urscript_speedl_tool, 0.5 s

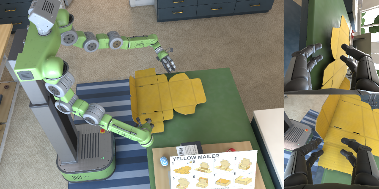R -69 1515 983, -7 65 76, 90 -29 33, 51, tips 19 -33 147, 18 33 147, -18 33 147, -18 -32 147. L 136 1495 1430, 51 46 -73, 6 -86 -50, 50, tips 18 33 147, 18 -33 147, -18 -33 147, -18 33 147. Base. Camera 2350, -4 78 63, 100 5 0

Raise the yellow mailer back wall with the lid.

speedl(in_tool([-0.002, -0.002, 0.003, 0.00, 0.00, 0.00]), a=5) # right
rq_move(152) # right
set_thumb([0.000, 0.000, 0.000]) # right
set_index([0.000, 0.000, 0.000]) # right
set_middle([0.000, 0.000, 0.000]) # right
set_ring([0.000, -0.002, 0.000]) # right
speedl(in_tool([-0.018, 0.039, 0.068, 0.00, 0.00, 0.00]), a=5) # left
rq_move(153) # left
set_thumb([0.000, 0.000, 0.000]) # left
set_index([0.000, 0.000, 0.000]) # left
set_middle([0.000, 0.000, 0.000]) # left
set_ring([0.000, 0.000, 0.000]) # left
set_base([0.000, 0.000, 0.000])
